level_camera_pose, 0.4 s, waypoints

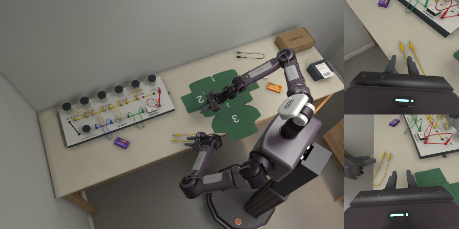R 177 1610 856, -74 64 -19, -25 0 97, 27. L 93 1692 676, -72 64 25, 33 0 94, 31. Base. Camera 2612, 0 89 45, 100 0 0
R544902464426564481475500597027 L523923419428564525533500594031 B500500500

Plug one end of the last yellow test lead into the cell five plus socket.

L506934425428564525533500594031
